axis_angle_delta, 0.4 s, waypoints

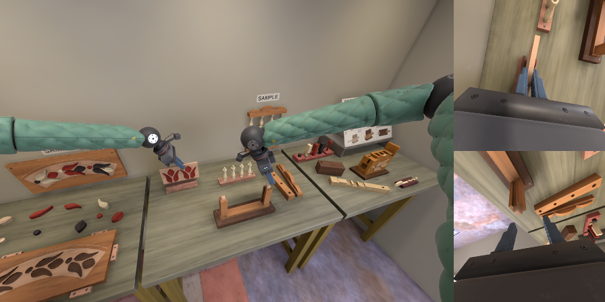R 622 -255 191, -5 -43 -90, 100 -10 0, 54. L 784 128 150, 9 -49 -86, -99 -17 0, 8. Camera 152 -11 684, 80 -10 -59, -13 -99 0

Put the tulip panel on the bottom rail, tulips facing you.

right position: 3.5 -4.5 0.2; rotation: 0.66 -0.18 -0.73 25.8
left position: -6.2 -9.4 6.9; rotation: -0.15 0.84 -0.53 0.1; gripper: 0.0
